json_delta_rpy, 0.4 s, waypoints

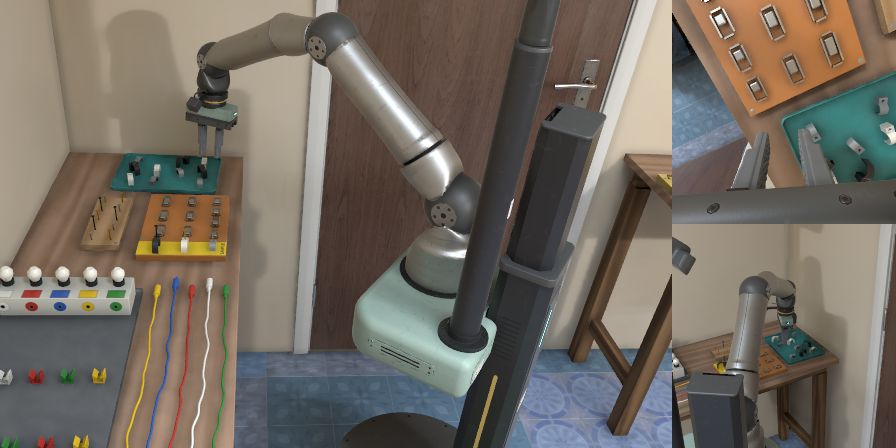R 675 -51 133, 3 6 -100, 96 29 4, 27. Base. Camera -283 1067 866, 40 -75 -53, -85 -52 8

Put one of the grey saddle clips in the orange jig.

{"arm": {"position": {"x": 64.7, "y": -31.2, "z": -89.3}, "rotation": {"roll": -3.0, "pitch": 1.6, "yaw": 27.2}}, "base": {"forward": -0.2, "left": -0.2, "turn_left": 0.0}}
